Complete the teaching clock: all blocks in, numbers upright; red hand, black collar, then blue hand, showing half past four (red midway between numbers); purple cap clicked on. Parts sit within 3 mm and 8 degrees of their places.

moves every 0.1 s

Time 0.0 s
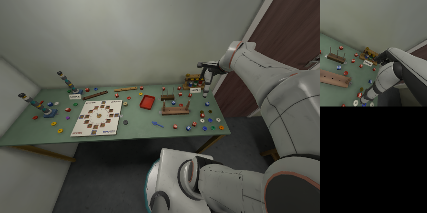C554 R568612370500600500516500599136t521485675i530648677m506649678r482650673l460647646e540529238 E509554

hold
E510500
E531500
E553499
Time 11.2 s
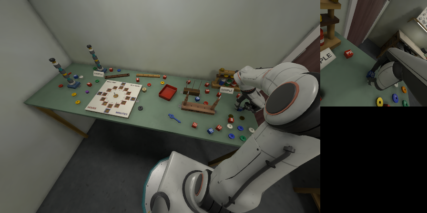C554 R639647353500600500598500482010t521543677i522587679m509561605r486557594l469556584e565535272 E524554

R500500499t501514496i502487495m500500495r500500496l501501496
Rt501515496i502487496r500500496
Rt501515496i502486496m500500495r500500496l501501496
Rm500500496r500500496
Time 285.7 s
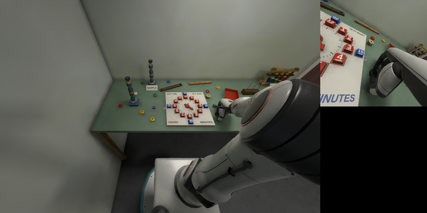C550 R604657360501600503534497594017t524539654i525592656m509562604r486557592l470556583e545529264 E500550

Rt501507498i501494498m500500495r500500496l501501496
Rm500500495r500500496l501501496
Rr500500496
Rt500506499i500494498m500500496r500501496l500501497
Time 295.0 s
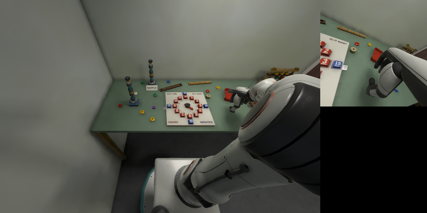C550 R622635363501600504542496591025t524534655i524599656m509562605r486557594l470555585e543529261 E500550

R553500490500503499500
R553502490
R549506491499502499500
R546512491500502499500
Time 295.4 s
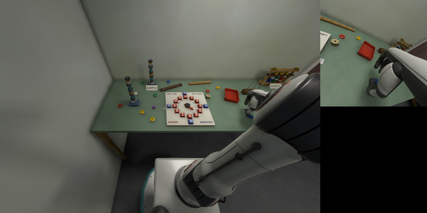C550 R644636359500600503545497589025t524534655i524599656m509562605r486557594l470555585e555531269 E500550

R539515492500502499500
R534516493500502498500
R526516495
R520516496500501499500
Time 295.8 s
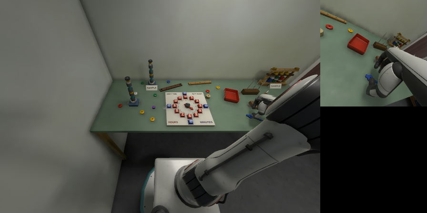C550 R657643356501600503547497588025t524534655i524599656m509562605r486557594l470555585e566535274 E500550

R513514497500501499500
R507511499
R502507499
R500502500
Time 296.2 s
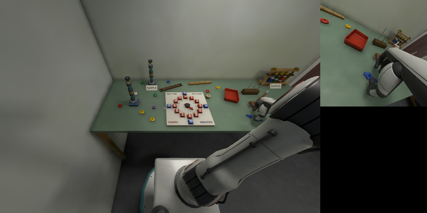C550 R661648355501600503547497588025t524534655i524599656m509562605r486557594l470555585e570537276 E500550

hold
R499499500
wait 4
R498499500
hold
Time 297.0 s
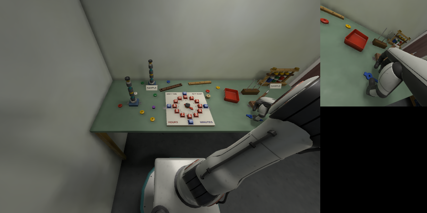C550 R661648355502600503547496588025t524534655i524599656m509562605r486557594l470555585e570536276 E500550

R498499499
hold
hold
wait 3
R500508499
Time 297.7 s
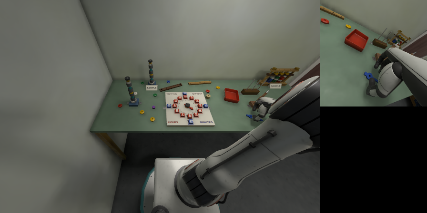C550 R661648355502600503547496588025t524534655i524599656m509562605r486557594l470555585e570536276 E500550

R500518498
R500521499
R500515500
R499508499
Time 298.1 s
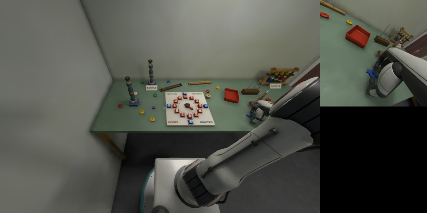C550 R661655355502600503547497588025t524534655i524599656m509562605r486557594l470555585e573538277 E500550

hold
hold
hold
Rt501505500i501495500
hold
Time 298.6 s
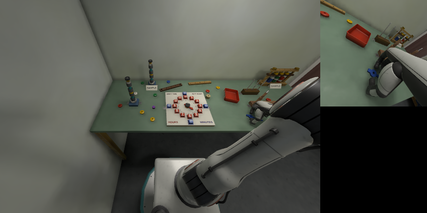C550 R661656355502600503547497588023t524535655i524598656m509562605r486557594l470555585e573538277 E500550

Ri500495500
Rt500503500i500495500
Ri500495500
Rt500502500i501495500
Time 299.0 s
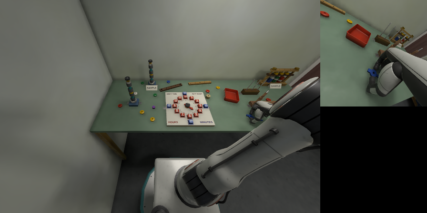C550 R661657355502600503547496588015t524540655i524591657m509562605r486557594l470555585e573538277 E500550

Rt500503500i501495500
Rt500503500i501495500
Rt500500499i500499499
Rt500502498i500497498m500500497r500501497l500500498
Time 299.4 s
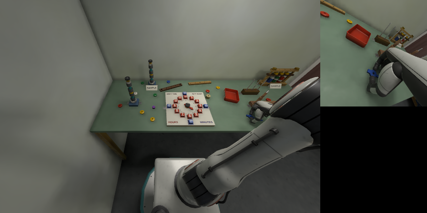C550 R661656355502600503547496588012t524541655i525588657m509562605r486557594l470555585e573538277 E500550

Rm500500495r500500496l501500496
Rt501505499i501496499r500500496
Rm500500495r500500496l501501496
Rm500500496
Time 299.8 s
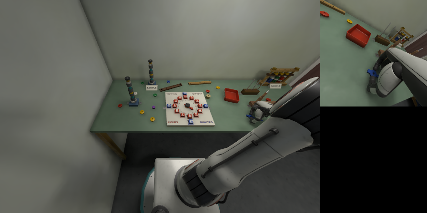C550 R661656355502600503547496588011t524542654i525587657m509562600r486557589l470556580e573538277 E500550

Ri500496499r499501497l500501498
Rr499501498l500501498
hold
hold
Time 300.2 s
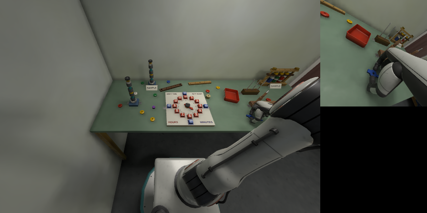C550 R661656355502600503547496588011t525542655i525587657m509562597r486558586l470557578e573538277 E500550

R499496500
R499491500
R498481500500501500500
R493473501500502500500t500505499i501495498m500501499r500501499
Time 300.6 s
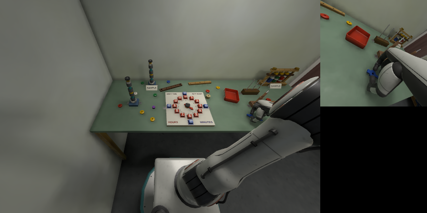C550 R661653355502600503548496588010t525543654i525586657m509562597r486558586l470557578e571537276 E500550

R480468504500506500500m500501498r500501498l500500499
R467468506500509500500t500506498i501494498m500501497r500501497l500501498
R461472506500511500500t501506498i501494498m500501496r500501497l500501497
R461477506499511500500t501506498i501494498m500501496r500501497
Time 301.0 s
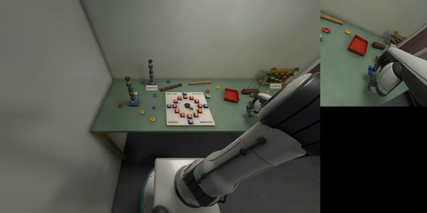C550 R649640357502600504558496581003t525548653i526581655m509563594r486559583l469558576e557532271 E500550

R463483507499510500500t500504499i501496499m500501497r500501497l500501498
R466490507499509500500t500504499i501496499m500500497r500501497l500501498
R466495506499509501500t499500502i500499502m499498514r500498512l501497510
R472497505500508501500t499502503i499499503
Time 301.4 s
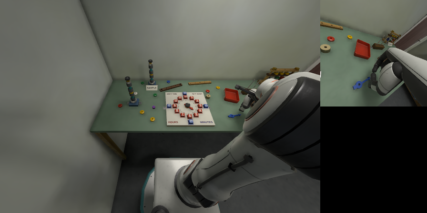C550 R634635360503600503570496572000t525552652i527577654m509563592r486559582l469558575e546529264 E500550

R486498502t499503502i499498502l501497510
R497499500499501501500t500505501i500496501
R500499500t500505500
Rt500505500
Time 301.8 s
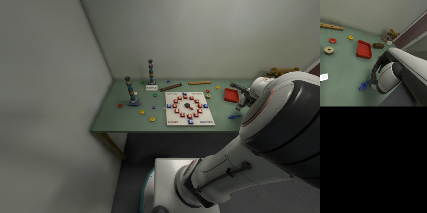C550 R630634360503600502572497569000t524556655i526575658m509561604r486557594l470555585e544529263 E500550

R500499500500500500500t500501499i500498499
R500499500t500497499i500501499
Rt500489501i500511499
Rt499481502i498521499
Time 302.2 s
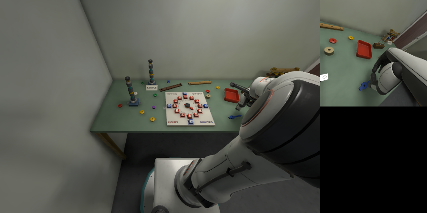C550 R630634360503600502572497569000t524551655i526581657m509562605r486557594l470555585e544529263 E500550

Rt499481501i498521500
hold
Rt500494499i498505500
Rt500498499
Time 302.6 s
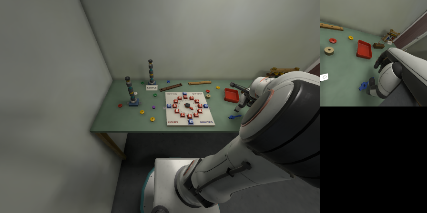C550 R630634360503600502572497569024t523535655i524598657m508562605r486557594l470555585e544529263 E500550

hold
hold
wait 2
R499497498500497500500
R499495497500493500500
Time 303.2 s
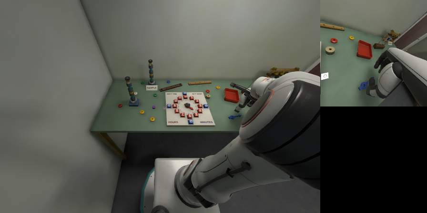C550 R630634360503600502571497570025t523534655i523599657m508562605r486557594l470555585e544529263 E500550

R499495497500489500500
R499497497500486500500
R499500496500484500500
R498502496501482501500
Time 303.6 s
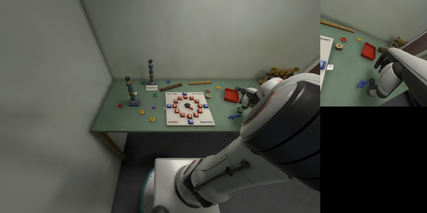C550 R630633358503600502553497585025t523534655i523599657m508562605r486557594l470555585e544529262 E500550

R498503496501482501500
R499504496501482500500
R499506496500482500500
R499507496500483501500
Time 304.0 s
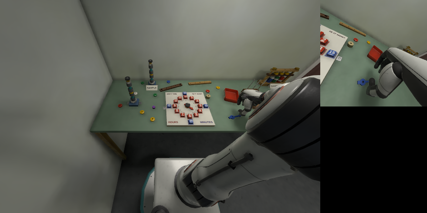C550 R629635357502600503528497596025t523534655i523599657m508562605r486557594l470555585e548530264 E500550

R499508496500482501500
R499510496501482500500
R498511496500483500500
R499511496500485501500
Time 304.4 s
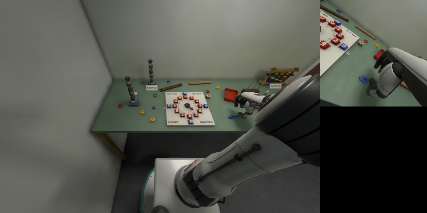C550 R628639355501600503502497600025t523534655i523599657m508562605r486557594l470555585e554531268 E500550

R499511497500486501500
R499511497500488501500
R499511497500490500500
R499512497500492500500
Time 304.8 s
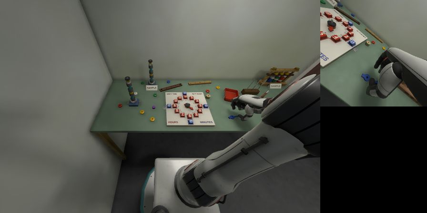C550 R628645354500600504484496599025t523534655i523599657m508562605r486557594l470555585e561533271 E500550

R499511498500494500500
R499510499500495500500
R499507499
hold
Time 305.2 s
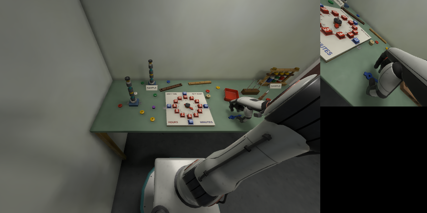C550 R628649354500600504479496598025t523534655i523599657m508562605r486557594l470555585e564534273 E500550

hold
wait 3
R500508499
R500517498
R500520498500499501500
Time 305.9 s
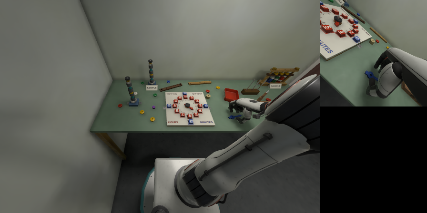C550 R628651354500600504479496598025t523534655i523599657m508562605r486557594l470555585e566535274 E500550

R499516499
R499509500500500500500
hold
hold
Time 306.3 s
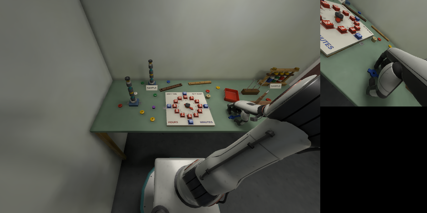C550 R628657354499600503478496598025t523534654i523599657m508562605r486557594l470555585e568536276 E500550

Rt501505500i501497500
Rt501507500i501495500
Ri501495500
Ri500495500
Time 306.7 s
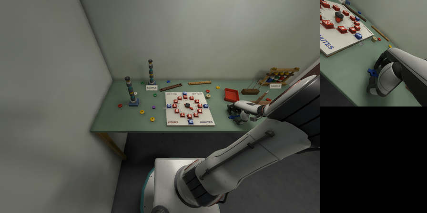C550 R628657354499600503478496598018t524539654i524595657m508562605r486557594l470555585e568536276 E500550

Ri500495500
Ri500495500
Rt500502500i500495500
Rt500503500i500494500
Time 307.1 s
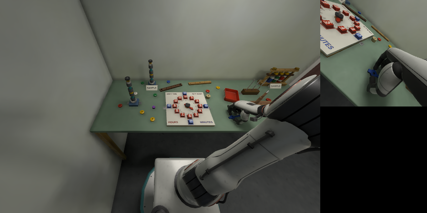C550 R628657354499600503478496598013t524541655i525590657m509561605r486557594l470555585e568536276 E500550

Rt500504500i501494500
Rt500500499i500498498
Rt501502498i501497497m500500497r500500497l501501497
Rm500500496r500500496l501501496
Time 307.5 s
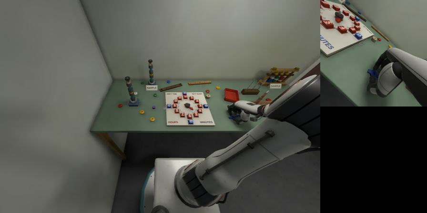C550 R628657353499600503478496598012t524542654i525588656m509562603r486557592l470556583e568536276 E500550

Rt501505499i501496499m500500495r500500496
Rt500504500i500497500m500500495r500500496l500500496
Rm500500496r500500496
Rm500500496r500501496l500501497
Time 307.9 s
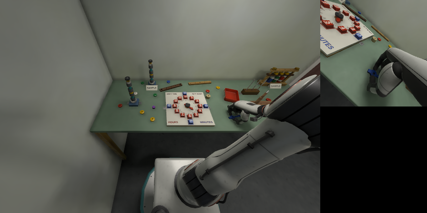C550 R628657354499600503478496598011t524543655i525588657m509562597r486557587l470556579e568536276 E500550

Rt500503499m500501497r500501497l500501497
hold
Rm500501498r499502498l500501498
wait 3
R500495499
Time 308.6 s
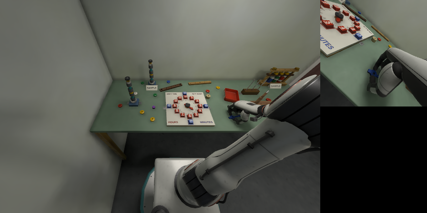C550 R628657354499600503478496598012t524543654i525588657m509563594r485560584l469558576e568536276 E500550

R499489500
R497477504500502500500
R494469509500505500500t500503499i500496499
R488467518500511500500
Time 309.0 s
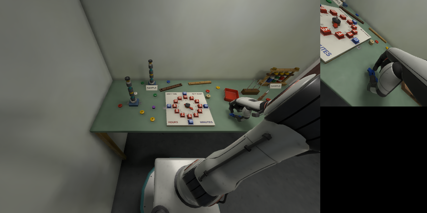C550 R627648355499600504482496598010t524544654i525587657m509563594r485560584l469558576e563534273 E500550

R481470528499516500500t501504499i501496498m500500499r500500499
R477475531499518500500i501496498m500501498r500501497l501501498
R476480528500519499500t501505498i501495497m500501497
R477485525501519499500t500506498m500501497r500501497l500501498
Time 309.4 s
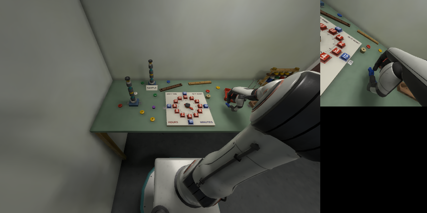C550 R619638366499600502505498600010t525544655i525586656m509563592r486560582l469559574e552531269 E500550

R477490522501517499500t500507497i501494497r500501498
R479494518500515500500l500500499
R480497515500514500500t500508497i501493497m500500499
R482498513501514499500
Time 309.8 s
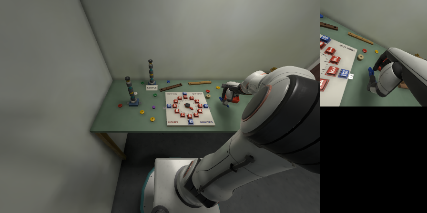C550 R609634376500600502532498595010t525544655i525586656m509564590r486561580l469559573e546530266 E500550

R482499512501513499500
R482499510500512500500
R482499509500512500500
R482498508500512500500
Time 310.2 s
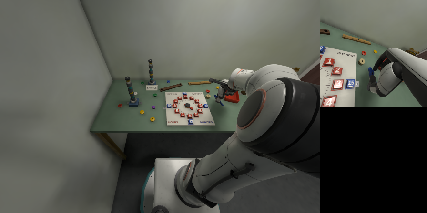C550 R602634381502600502549497587010t525544655i525586656m509564589r486561580l469559572e543529265 E500550

R482498507500513500500
R481499506500513500500
R478499505500514500500
R475499505500517500500
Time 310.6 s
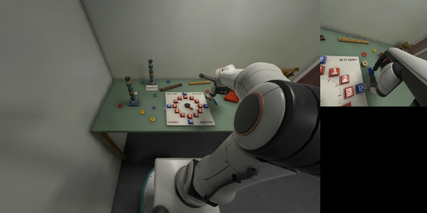C550 R593634384502600502566497575010t525544655i525586656m509564589r486561580l469559572e542529264 E500550

R472498504500519500500
R470498502500519500500
R469498499499519500500
R469499497499519500500
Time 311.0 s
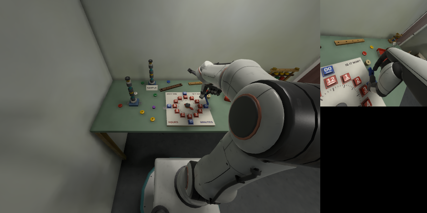C550 R580633385503600502584496554010t525544655i525586656m509564589r486561580l469559572e541529267 E500550

R467499494499519500500
R466499491499520500500
R467499490499519501500
R467500488498518501500
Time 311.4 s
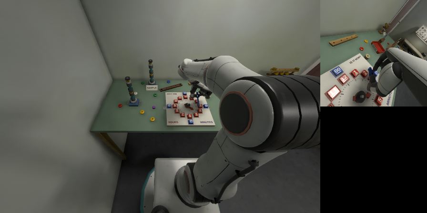C550 R566632381504600502596495527010t525544655i525586656m509564589r486561580l469559572e539530271 E500550

R470500487498516501500
R473501487498515501500
R478506488498512502500
R483514490498509502500
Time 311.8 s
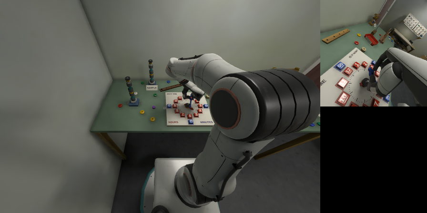C550 R554633376505600501600495505010t525544655i525586656m509564589r486561580l469559572e536531275 E500550

R490516494499505502500
R496515496
R500510498499501501500
hold
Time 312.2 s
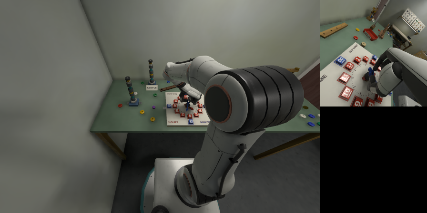C550 R552639375504600500600496500010t525544655i525586656m509564589r486561580l469559572e535531278 E500550

R500500499
hold
hold
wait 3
R502500499
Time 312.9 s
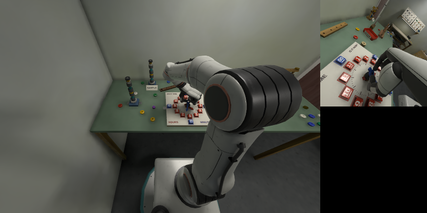C550 R552639375503600500600497500010t525544655i525586656m509564589r486561580l469559572e535531278 E500550

hold
hold
hold
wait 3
R501499500498498500500
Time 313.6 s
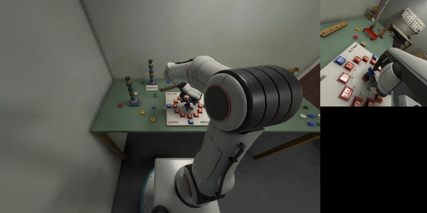C550 R552639375503600500600497500010t525544655i525586656m509564589r486561580l469559572e535531278 E500550

R501499500496496501500
R500499499495495501500
R500499499495495501500
R500500500495495500500
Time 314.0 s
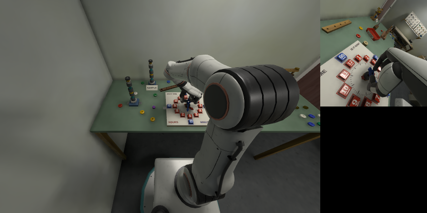C550 R552639374503600492600498508010t525544655i525586656m509564589r486561580l469559572e535532279 E500550

R501500500495495500500
R500500499495495500500
R500499499495495501500
R500499500495495501500
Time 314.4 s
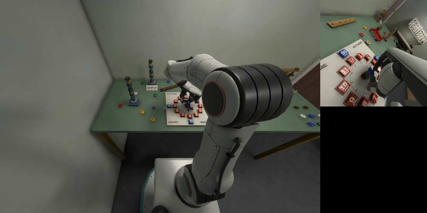C550 R552639374503599484599499515010t525544655i525586656m509564589r486561580l469559572e535532281 E500550

R501499500496496500500
R500500499495495500500
R500500499495495500500
R500501499496496500500
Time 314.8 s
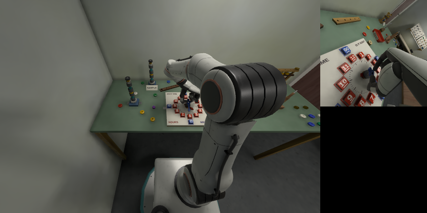C550 R552639373505597477597501522010t525544655i525586656m509564589r486561580l469559572e535533283 E500550

R500502499497496500500i501494498
R500503500498498500500
R501503500
R501503499
